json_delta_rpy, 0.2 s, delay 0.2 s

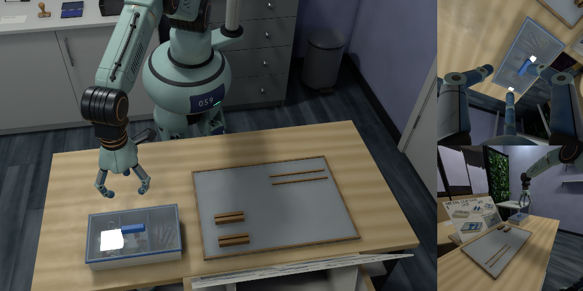R 444 -452 180, 0 0 -100, 91 -42 0, 66, tips 0 -41 146, 36 21 147, -35 20 147. Base. Camera 1118 -609 982, -59 37 -72, 54 84 -1

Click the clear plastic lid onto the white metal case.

{"done": true}
